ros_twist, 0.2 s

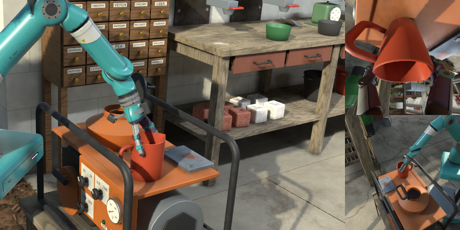R 479 211 102, 44 -6 -90, 13 99 0, 99, tips 0 -57 124, 10 54 123, -10 58 124. Camera 728 -1150 700, -13 93 -34, 99 16 7

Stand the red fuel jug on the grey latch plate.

twist: {linear: {x: -0.004, y: 0.010, z: 0.022}, angular: {x: 0.00, y: 0.00, z: 0.00}}
gripper: {position: 0.080}
thumb: {thumb_x: 0.000, thumb_y: 0.022, thumb_z: -0.006}
index: {index_x: 0.000, index_y: -0.034, index_z: -0.003}
middle: {middle_x: 0.000, middle_y: -0.018, middle_z: 0.001}
